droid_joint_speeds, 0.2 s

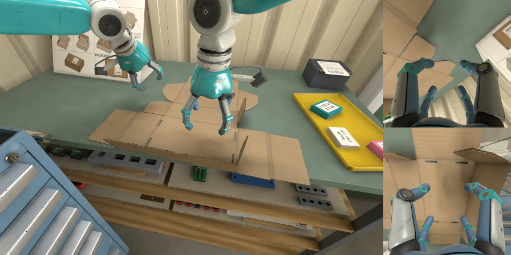R joints 85 7 -100 58 97 -63 -64, 478 23 94, 2 1 -100, -66 75 -1, 86, tips 0 -49 123, 50 0 123, 0 49 123, -50 0 123. L joints 56 37 -63 70 45 -53 -45, 640 228 104, 54 -6 -84, 10 100 -1, 66, tips 0 39 123, 40 0 123, 0 -40 123, -40 0 123. Torso joints 600. Base. Head 9 42. Camera 159 13 351, 73 11 -67, 15 -99 0

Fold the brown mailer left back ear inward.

[-0.04, -0.07, 0.03, -0.19, 0.08, -0.10, -0.04, 0.32, 0.000, 0.000, 0.000, 0.000, 0.000, 0.000, 0.000, 0.000, 0.000, 0.000, 0.000, 0.000, -0.01, 0.02, -0.01, -0.02, -0.03, 0.09, -0.07, 0.48, 0.000, 0.000, 0.000, 0.000, 0.000, 0.000, 0.000, 0.000, 0.000, 0.000, 0.000, 0.000, 0.000, 0.000, 0.000, 0.00, 0.00, 0.00]
